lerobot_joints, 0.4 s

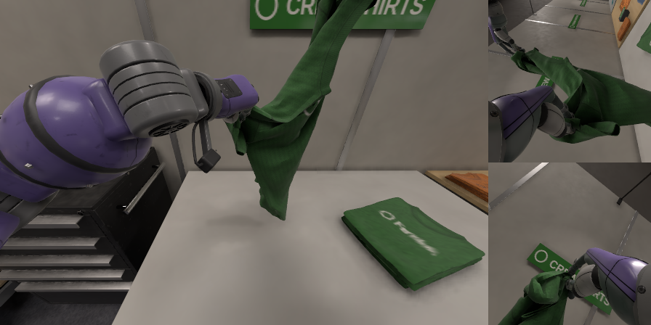R joints 129 37 -42 88 42 -82 31, 576 -218 1558, 77 0 -63, 63 1 77, 0, tips 17 55 120, 22 71 126, 5 38 120, -12 53 122. L joints 103 34 -58 128 33 -79 17, 520 17 1280, 80 10 -60, -43 79 -44, 0, tips 13 -42 125, 22 -50 126, 1 -51 125, -13 -47 121. Torso joints 478. Base. Head 0 32. Camera 152 0 1390, 85 0 -53, 0 -100 0
{"right_j1.pos": 128.9, "right_j2.pos": 37.1, "right_j3.pos": -42.5, "right_j4.pos": 87.9, "right_j5.pos": 42.1, "right_j6.pos": -81.8, "right_j7.pos": 31.2, "right_grip.pos": 0, "right_thumb_x.pos": 17.5, "right_thumb_y.pos": 54.9, "right_thumb_z.pos": 119.6, "right_index_x.pos": 21.9, "right_index_y.pos": 71.4, "right_index_z.pos": 125.7, "right_middle_x.pos": 5.1, "right_middle_y.pos": 37.8, "right_middle_z.pos": 120.1, "right_ring_x.pos": -12.3, "right_ring_y.pos": 52.6, "right_ring_z.pos": 121.8, "left_j1.pos": 103.0, "left_j2.pos": 34.2, "left_j3.pos": -57.7, "left_j4.pos": 127.6, "left_j5.pos": 33.1, "left_j6.pos": -78.6, "left_j7.pos": 16.6, "left_grip.pos": 0, "left_thumb_x.pos": 13.0, "left_thumb_y.pos": -41.8, "left_thumb_z.pos": 124.6, "left_index_x.pos": 22.5, "left_index_y.pos": -50.1, "left_index_z.pos": 125.6, "left_middle_x.pos": 1.3, "left_middle_y.pos": -50.8, "left_middle_z.pos": 125.4, "left_ring_x.pos": -12.9, "left_ring_y.pos": -46.9, "left_ring_z.pos": 121.5, "t1.pos": 478.2, "forward.pos": 0.0, "left.pos": 0.0, "turn_left.pos": 0.0, "pan.pos": 0.0, "tilt.pos": 32.0}

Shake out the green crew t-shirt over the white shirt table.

{"right_j1.pos": 123.0, "right_j2.pos": 42.6, "right_j3.pos": -40.5, "right_j4.pos": 93.9, "right_j5.pos": 44.9, "right_j6.pos": -82.8, "right_j7.pos": 31.6, "right_grip.pos": 0, "right_thumb_x.pos": 18.8, "right_thumb_y.pos": 74.2, "right_thumb_z.pos": 107.6, "right_index_x.pos": 20.7, "right_index_y.pos": 51.6, "right_index_z.pos": 119.9, "right_middle_x.pos": 5.4, "right_middle_y.pos": 37.4, "right_middle_z.pos": 120.1, "right_ring_x.pos": -12.3, "right_ring_y.pos": 53.4, "right_ring_z.pos": 121.9, "left_j1.pos": 105.7, "left_j2.pos": 40.7, "left_j3.pos": -45.5, "left_j4.pos": 120.3, "left_j5.pos": 50.2, "left_j6.pos": -75.8, "left_j7.pos": 16.4, "left_grip.pos": 0, "left_thumb_x.pos": 19.3, "left_thumb_y.pos": -76.6, "left_thumb_z.pos": 105.8, "left_index_x.pos": 18.0, "left_index_y.pos": -28.4, "left_index_z.pos": 115.0, "left_middle_x.pos": 4.5, "left_middle_y.pos": -39.8, "left_middle_z.pos": 119.3, "left_ring_x.pos": -12.9, "left_ring_y.pos": -46.8, "left_ring_z.pos": 121.4, "t1.pos": 478.2, "forward.pos": -0.1, "left.pos": 0.1, "turn_left.pos": 0.0, "pan.pos": -0.1, "tilt.pos": 32.1}
